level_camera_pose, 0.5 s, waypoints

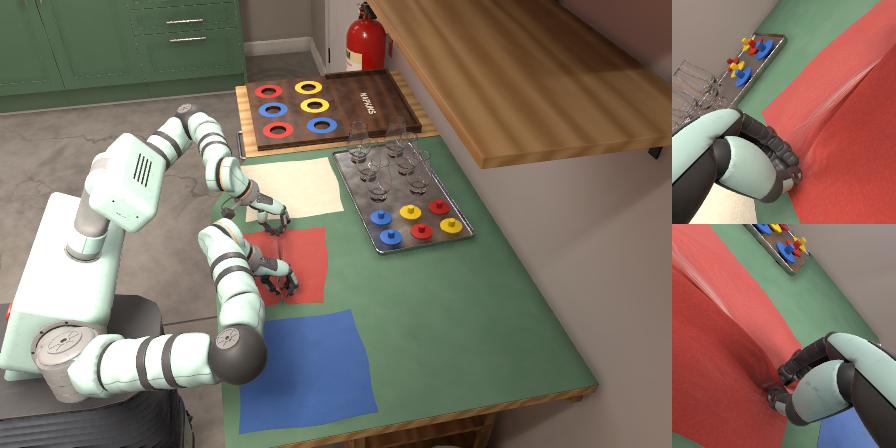R -129 932 860, 2 100 0, 99 -2 16, 1, tips 14 37 101, 18 49 104, 3 53 104. L -154 932 1055, 1 100 0, -99 1 -16, 1, tips 14 -35 102, 18 -48 104, 3 -49 104. Base. Camera 943, 0 65 76, 100 0 0
R468733465502600500599498516001t500500500i500500500m500500500 L462733514501600500401501484001t500500500i500500500m500500500 B500500500

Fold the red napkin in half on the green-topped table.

R468734465502600500599498516000t501505498i499494498m500495500 L462733514500600499401500484000t500493498i500504499m500503500
